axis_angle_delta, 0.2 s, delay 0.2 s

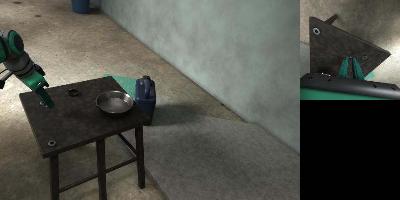R 566 -177 476, 33 -18 -93, 48 88 0, 16. Camera -79 -600 1054, 81 7 -58, 19 -97 15

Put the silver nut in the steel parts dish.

position: 3.4 -6.9 3.6; rotation: -0.07 0.33 -0.94 0.9; gripper: 1.2
